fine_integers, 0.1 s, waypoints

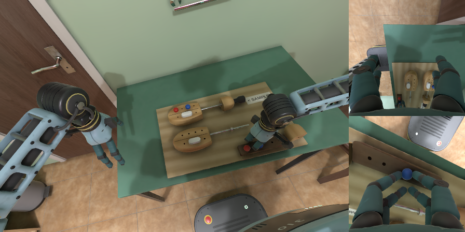R 345 -147 40, 0 0 -100, -34 94 0, 18, tips 19 -17 131, 19 18 131, -19 10 129, -19 -7 129. L 423 331 230, 0 0 -100, 100 -8 0, 112, tips 19 66 131, 19 -66 131, -19 -66 131, -19 66 131. Base. Camera 166 136 677, 53 -1 -85, -27 -95 -15
34472,-14749,3979,5462,-30935,-44,1830,1861,-1658,13087,1857,1792,13098,-1857,1003,12918,-1857,-734,12877,42262,33059,22989,-23031,-21354,-42,11170,1856,6610,13105,1857,-6608,13104,-1857,-6608,13104,-1857,6613,13102,0,0,0

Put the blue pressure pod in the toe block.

34481,-14712,4435,5521,-30954,64,399,1861,-1093,12906,1857,826,12811,-1857,926,12896,-1857,-498,12815,42280,33125,22978,-23083,-21282,-106,11170,1856,6610,13104,1857,-6608,13104,-1857,-6608,13104,-1857,6613,13102,46,32,1
